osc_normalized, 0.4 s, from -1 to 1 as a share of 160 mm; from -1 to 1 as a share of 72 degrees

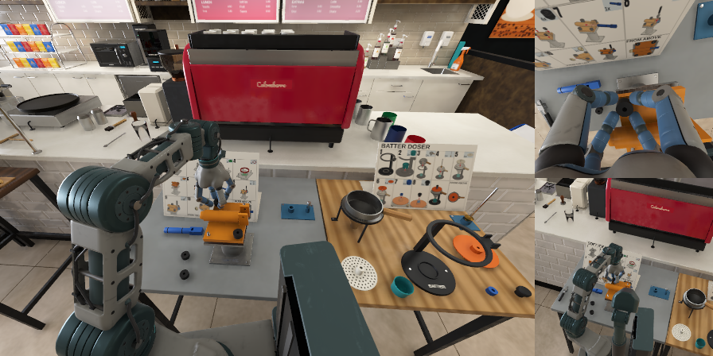R 36 -457 198, 0 0 -100, -43 90 0, 33, tips 0 -26 156, 26 0 157, 0 26 157, -25 0 157. Base. Head -98 39. Camera -71 78 724, -10 -77 -64, -99 13 0

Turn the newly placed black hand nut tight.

[0.001, 0.002, 0.000, -0.001, 0.001, 0.621, 0.50, 0.000, 0.000, 0.000, 0.006, 0.000, 0.003, 0.000, 0.009, 0.002, -0.006, 0.000, 0.002, 0.000, 0.000, 0.000, 0.000, 0.000]
